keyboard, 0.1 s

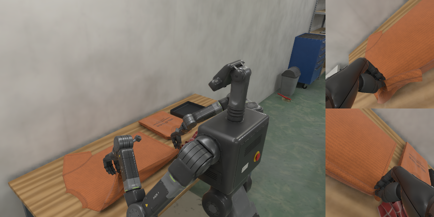R 108 935 1382, 11 99 -10, -74 15 66, 0, tips 13 39 125, 21 50 126, 3 51 126, -12 47 122, -28 49 109. L -213 828 1009, 8 99 -8, 74 -11 -67, 0, tips 15 -40 125, 22 -50 126, 3 -47 125, -12 -47 122, -27 -49 109. Base. Camera 992, 1 43 90, 100 -2 0

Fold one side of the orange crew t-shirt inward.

R> a1 w1 L> a4 r2 w4
